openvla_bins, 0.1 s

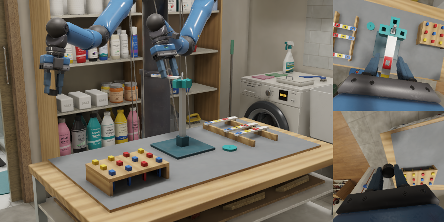R -404 -72 1569, -7 100 1, 83 6 55, 33. L 13 -146 1776, 26 96 -11, -81 15 -57, 48. Base. Camera 612, 0 -97 -26

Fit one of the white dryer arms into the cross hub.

128 128 128 128 128 128 58 128 126 127 128 128 128 131 128 128 128
